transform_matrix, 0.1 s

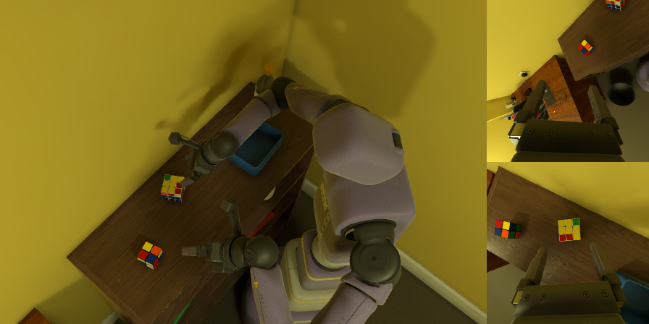R 396 -204 1005, 54 -6 -84, -19 -98 -5, 68. L 369 80 1179, 63 -28 -72, -77 -11 -63, 68. Camera 367 410 2242, -9 -45 -89, -99 9 5
right matrix: 0.817 -0.195 0.544 0.396 -0.191 -0.980 -0.065 -0.204 0.545 -0.051 -0.837 1.005; gripper: 0.068
left matrix: -0.094 -0.771 0.630 0.369 -0.953 -0.113 -0.280 0.080 0.287 -0.627 -0.724 1.179; gripper: 0.068

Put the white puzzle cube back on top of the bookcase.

right matrix: 0.818 -0.194 0.541 0.395 -0.190 -0.980 -0.064 -0.203 0.543 -0.051 -0.838 1.007
left matrix: -0.094 -0.771 0.630 0.369 -0.953 -0.113 -0.280 0.080 0.288 -0.627 -0.724 1.179
